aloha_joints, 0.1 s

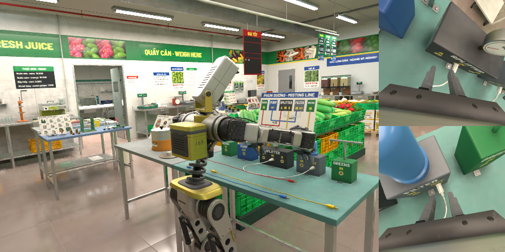R joints 76 42 -82 83 57 -75 52, 597 -267 95, 41 -14 -90, -17 -98 8, 31. L joints 95 20 -112 82 -105 50 -92, 585 52 93, 44 -16 -88, 23 -93 29, 31. Torso joints 450. Base. Camera -796 -972 552, 60 79 -15, 79 -61 -5
[1.659, 0.355, -1.963, 1.424, -1.827, 0.872, -1.612, 0.28, 1.325, 0.733, -1.426, 1.442, 0.992, -1.305, 0.912, 0.28, 0.450, 0.000, 0.000, 0.000]

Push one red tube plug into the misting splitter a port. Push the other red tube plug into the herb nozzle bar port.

[1.730, 0.460, -2.001, 1.566, -1.851, 0.963, -1.438, 0.28, 1.342, 0.741, -1.425, 1.517, 0.973, -1.408, 1.105, 0.28, 0.451, 0.000, 0.000, 0.000]
